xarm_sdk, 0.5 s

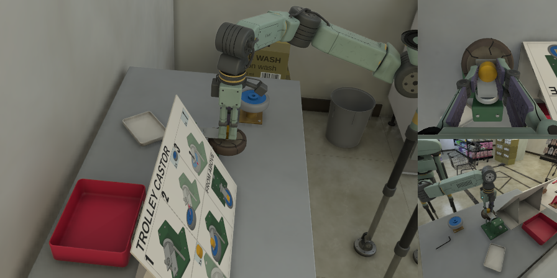R 727 311 939, 0 0 -100, -5 100 0, 28. Base. Camera 651 1235 1653, 10 -77 -63, -99 -16 3
arm.set_servo_cartesian([727.1, 311.2, 938.9, 179.9, 0.0, -177.3])
arm.set_gripper_position(201)
base.move(0.0, 0.0, 0.0)

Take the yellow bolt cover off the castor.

arm.set_servo_cartesian([727.2, 311.2, 948.9, 179.9, 0.1, -177.3])
arm.set_gripper_position(1)
